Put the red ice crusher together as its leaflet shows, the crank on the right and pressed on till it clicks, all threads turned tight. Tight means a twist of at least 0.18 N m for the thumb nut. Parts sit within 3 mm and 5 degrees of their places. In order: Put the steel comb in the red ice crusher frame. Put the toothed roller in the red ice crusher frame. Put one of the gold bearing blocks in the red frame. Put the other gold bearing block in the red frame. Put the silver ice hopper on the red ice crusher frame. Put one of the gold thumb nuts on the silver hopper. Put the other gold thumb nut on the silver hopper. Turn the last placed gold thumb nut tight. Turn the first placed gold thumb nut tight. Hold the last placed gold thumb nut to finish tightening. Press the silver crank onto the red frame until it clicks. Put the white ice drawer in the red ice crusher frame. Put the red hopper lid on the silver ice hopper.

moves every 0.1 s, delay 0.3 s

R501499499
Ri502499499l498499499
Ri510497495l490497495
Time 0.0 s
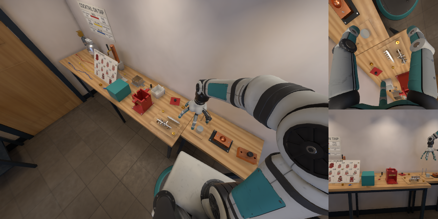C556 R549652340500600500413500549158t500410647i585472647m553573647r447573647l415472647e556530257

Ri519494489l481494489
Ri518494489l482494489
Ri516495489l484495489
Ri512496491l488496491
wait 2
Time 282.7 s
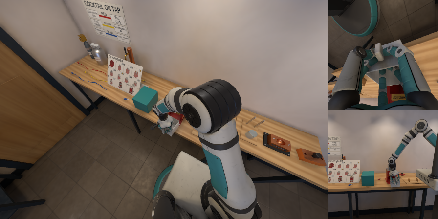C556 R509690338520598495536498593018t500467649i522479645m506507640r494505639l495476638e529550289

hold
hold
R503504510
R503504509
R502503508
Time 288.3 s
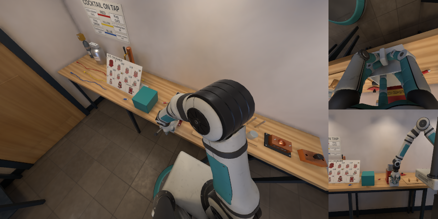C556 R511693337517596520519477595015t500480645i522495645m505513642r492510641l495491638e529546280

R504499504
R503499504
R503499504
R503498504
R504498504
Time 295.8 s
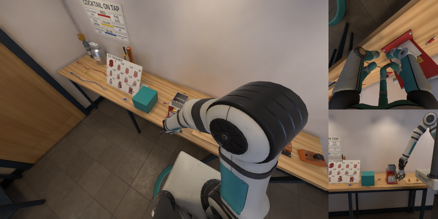C556 R533683335520591537544458579035t500474646i523492645m515520645r486520645l476493645e541536268

R543498514495501503500m500501500
R538498520496500502500
R534498525496500502500
R530499529495500502500
R532499534495500502500
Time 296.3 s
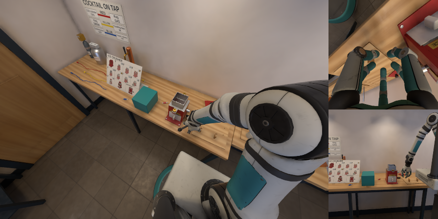C556 R557682339515595528547468582041t500471646i527491647m517523647r483523647l473491646e554535271

R536498541495500502500
R540498546494500503500
R541499547494500503500
R542499547495500503500
R541499547495500503500
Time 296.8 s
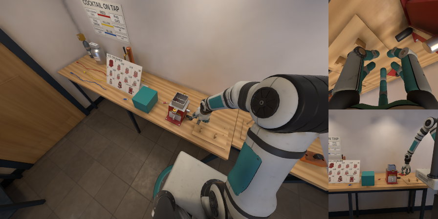C556 R575682357511598519548478585041t500471646i527491647m517523647r483524647l472491646e563543284

R540498546494500503500
R540498546495500503500
R538498543496500503500
R534499538496500503500
R527499531497500502500
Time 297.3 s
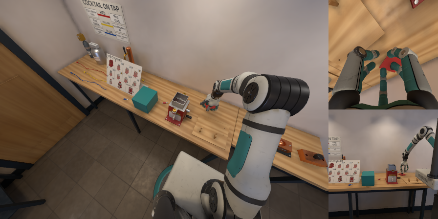C556 R596682383504600507549492587041t500471646i527491647m517523647r483524647l472491646e575560300

R519499522498500501500
R511498512499500500500
R505498504
hold
hold
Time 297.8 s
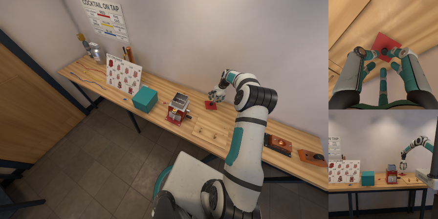C556 R610682399500600500549500587041t500471646i527491647m517523647r483524647l472491646e582579310

R500507499
R499518499
R499530499
R498535499501500500500
R499530499
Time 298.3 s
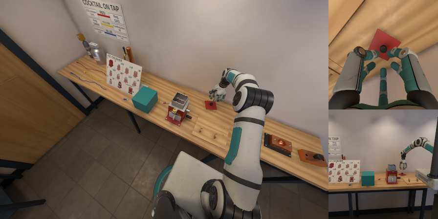C556 R610686400500600500550500587041t500471646i527491647m517523647r483524647l472491646e582581311

R499521499
R500512499
R500506499
R500502498
hold
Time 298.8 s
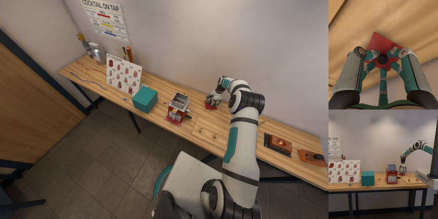C556 R610700400500600500550500587041t500471646i527491647m517523647r483524647l472491646e583589314

hold
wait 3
Rt500503500i496501500m498497500r502496500l503501500
Rt500507500i493502500m496494500r504494500l506502500
Rt500510500i490503500m494492500r506491500l509503500
Rt500511500i489504500m493491500r507491500l511503500
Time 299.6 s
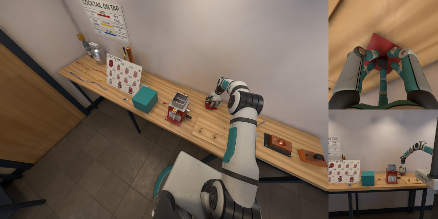C556 R610701400500600501550499587041t500471646i527491647m517523647r483524647l472491646e583589314

R501499499t500506500i494502500m497495500r504495500l510503500
Rt500500499i498501499m499498499r502497498l501500499
Rt500506496i491503494m495493495r506491494l507502495
Rt500511494i484505490m490487491r510486490l513505491
Rt500515492i481506488m488484489r512483488l518506489
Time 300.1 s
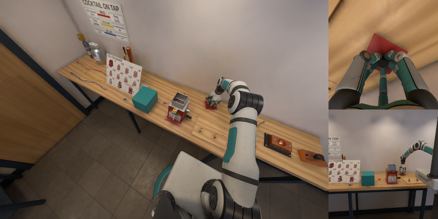C556 R610701400500600501550499587024t500481648i519494648m512516648r488516649l481494648e583589314

Rt500514493l517506490
hold
Rm489485490
R500497499
R500493498
R497486498500501500500
R494477497501502500500
R489466496501503500500
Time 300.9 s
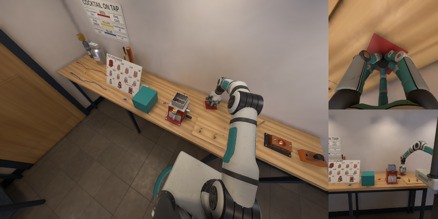C556 R610701400500600501550499587021t500482646i517494646m511515647r489515647l482494646e583589314

R483457493501504501500
R477451492501505501500
R475447491501506501500
R473445490501506501500
R472445490501506501500
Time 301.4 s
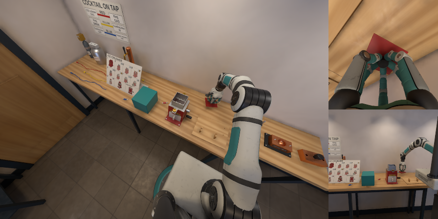C556 R602682398500600502555498583021t500482646i517494646m511515647r489515647l482494646e578573308

R473445490501506501500
R473445491500506501500
R471448490500506501500
R467453489501507501500
R463462487501507501500
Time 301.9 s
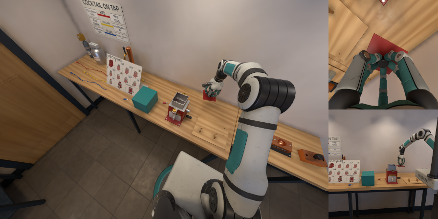C556 R589656394499600505563497577021t500482646i517494646m511515647r489515647l482494646e570555296

R457472486501506501500
R451484484501506501500
R446492482501506501500
R443497482501506502500
R442498482501506502500
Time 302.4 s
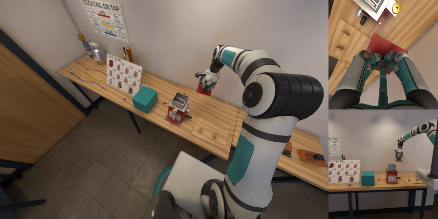C556 R566636387499600507573496568021t500482646i517494646m511515647r489515647l482494646e561544285

R447501483501506501500
R455505484501505501500
R467510488501504501500
R479512492
R489512496500501501500
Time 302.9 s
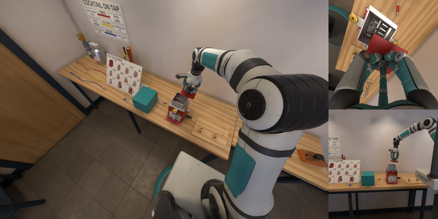C556 R540636380498600509580496560021t500482646i517494646m511515647r489515647l482494646e552539278

R496510497
R499506498
hold
hold
Ri482505491
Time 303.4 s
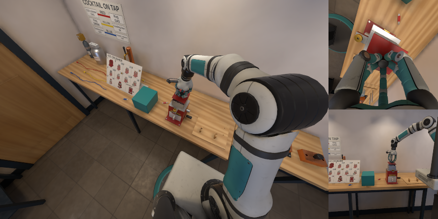C556 R531643377497600510581497558021t500482646i517494646m511515647r489515647l482494646e550540278

hold
R501500498
R501502498501500500500
R500504498
R500504498502500500500
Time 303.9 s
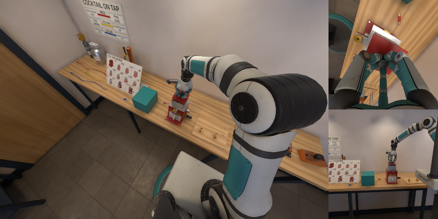C556 R531643377497599510581497558021t500481646i517494647m511515647r489515647l482494646e550540278

R500503498
R501501496i482506489
R501500495
R502500495
R502500496499500499500
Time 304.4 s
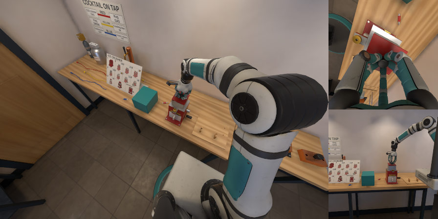C556 R531646376497599511581496558021t500482646i517494647m511515647r489515647l482494646e550540278

R501501498497500499500
R501503499494500498500
R501503501493500498500
R500503501494500498500
R500504501
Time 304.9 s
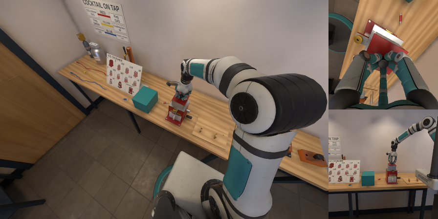C556 R532646376499600508581497558021t500482646i517494647m511515647r489515647l482494646e549541280

R500503501
hold
hold
hold
R500499499
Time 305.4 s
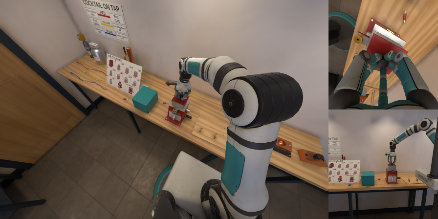C556 R531648377500600502581499558021t500482646i517494647m511515647r489515647l482494646e548543284

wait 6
Ri482505489m489485489l516505491
hold
Rt500507496i490503495m494492495r506491495l508502496
Rt500501500i500500501m500500501r500499500l501500500
Rt500499500i501500500m500501500r500501500l499500500
hold
Rt500499499i500500499m500500499r500500499l500500499
Ri501500499m501501499r499500499l499500499
Rt500495500i505498500m503504500r497504500l495498500
Rt500493500i509497499m505506499r495506499l492497500
Ri507498500m504505500r497505500l494498501
Ri503499500m502502500l498499501
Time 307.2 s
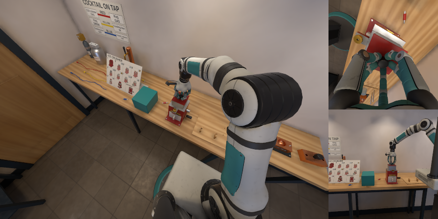C556 R531648377500600502581498558026t500479646i519494647m512517647r487517647l480493646e548543284

Rr500501500
hold
R501497499
R501494499t500501500
R501487498
R500476498
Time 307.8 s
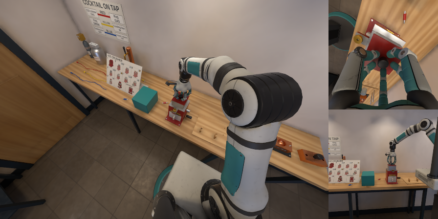C556 R531648377500600502581498558039t500472646i526492647m516522646r484522647l474491647e548543284

R500467499r500499500
R500462499
R501466499
R501475499499500500500
R501485499
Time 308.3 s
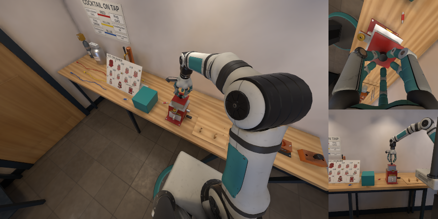C556 R531637377500600503581498558038t500473646i526492647m516522646r484522647l474491647e549541280

hold
R500498498
hold
hold
hold
